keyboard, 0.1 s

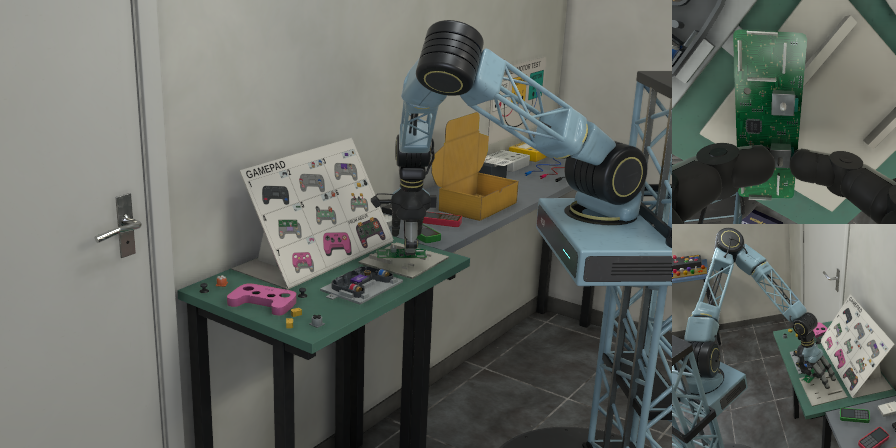R 196 823 2118, 1 99 15, 1 -15 99, 10, tips 0 -19 158, 30 95 176, 0 14 160, -30 98 175. Camera 1683, 0 34 94, 100 -1 0

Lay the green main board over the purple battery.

> a7 s7 e6 x10
